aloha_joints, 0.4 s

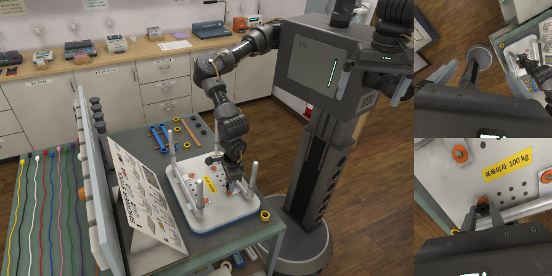R joints 83 -3 -118 83 -62 -4 16, 472 -7 82, 0 0 -100, -33 -94 0, 29. L joints 160 45 -108 136 -78 58 -141, 302 282 557, 0 0 -100, 64 -76 0, 110. Torso joints 853. Base. Camera 937 553 876, -43 -67 -61, -84 54 -1
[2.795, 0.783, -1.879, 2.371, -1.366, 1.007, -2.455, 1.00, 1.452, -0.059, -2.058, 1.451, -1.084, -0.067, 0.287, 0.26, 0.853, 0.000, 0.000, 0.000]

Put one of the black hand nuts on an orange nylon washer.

[2.794, 0.782, -1.879, 2.370, -1.365, 1.007, -2.454, 1.00, 1.449, -0.056, -2.059, 1.452, -1.081, -0.070, 0.286, 0.00, 0.853, 0.000, 0.000, 0.000]
